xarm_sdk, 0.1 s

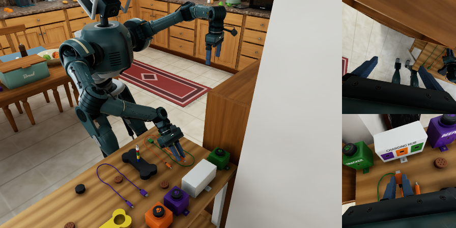R 573 -191 50, 63 -15 -76, -23 -97 0, 17. L 526 207 364, 0 0 -100, 0 -100 0, 110. Base. Camera 951 -886 820, -43 70 -56, 85 52 0
right.set_servo_cartesian([573.3, -190.9, 49.6, 179.8, -40.5, -13.2])
right.set_gripper_position(130)
left.set_servo_cartesian([526.0, 207.3, 364.1, 180.0, 0.0, 0.1])
left.set_gripper_position(850)
base.move(0.0, 0.0, 0.0)

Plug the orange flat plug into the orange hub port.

right.set_servo_cartesian([594.5, -216.9, 48.6, 179.9, -40.5, -10.2])
right.set_gripper_position(0)
left.set_servo_cartesian([526.3, 207.1, 364.2, 180.0, 0.0, 0.1])
base.move(0.1, 0.0, 0.0)
